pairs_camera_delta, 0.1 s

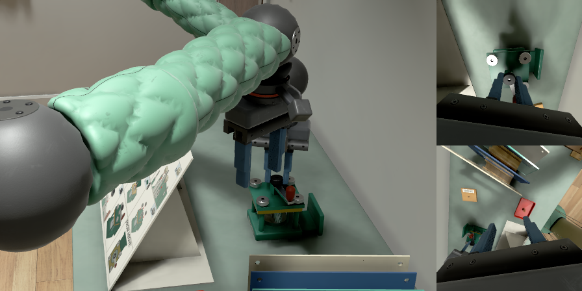R 61 37 1079, -3 88 47, -72 31 -63, 58. L 117 61 1446, -3 89 46, 99 9 -10, 25. Camera 845, 2 -89 -46

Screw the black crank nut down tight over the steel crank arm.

R: position x=+0 y=+0 z=+0 | L: position x=+0 y=+1 z=+1 rotation rx=-0.5 ry=+25.9 rz=+13.1 grip=-10
